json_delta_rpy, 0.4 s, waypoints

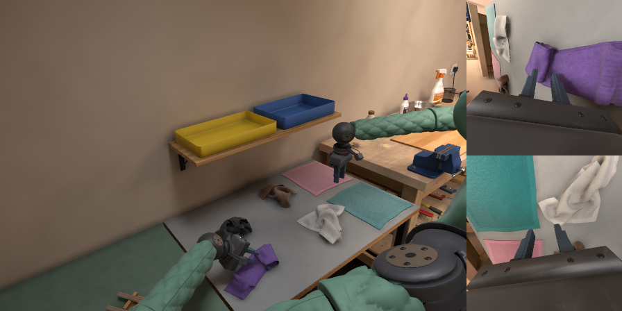R 650 -320 171, 0 0 -100, -17 99 0, 40. L 620 185 49, -5 -77 -64, 4 64 -77, 27. Camera -49 678 856, 75 -50 -43, -57 -82 -6

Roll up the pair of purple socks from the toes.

{"right": {"position": {"x": 0.3, "y": -0.5, "z": -0.5}}, "left": {"position": {"x": -0.8, "y": -16.9, "z": 31.1}, "rotation": {"roll": 18.0, "pitch": -1.1, "yaw": -0.3}, "grip": 0.29}}
